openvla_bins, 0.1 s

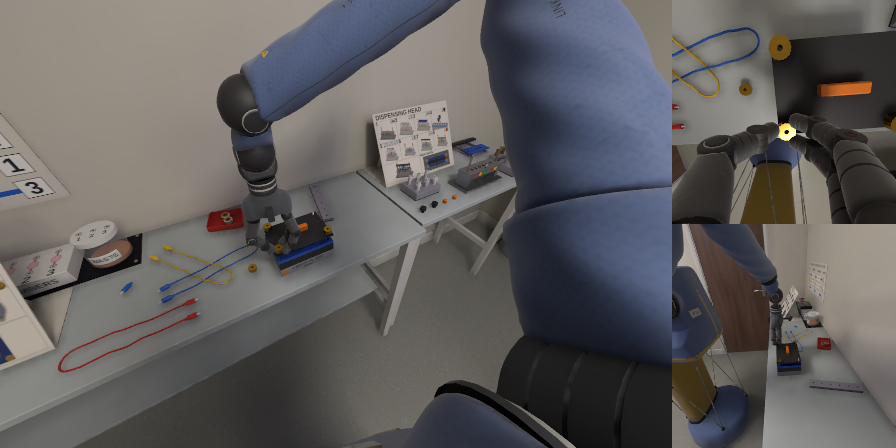R -156 57 648, 0 75 66, 93 -24 27, 12, tips 0 -18 176, 15 16 177, -15 18 178. Base. Camera 592, 0 -75 -66

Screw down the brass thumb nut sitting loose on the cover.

128 128 128 128 155 152 1 128 128 128 128 128 128 128 128 128 128 128 128
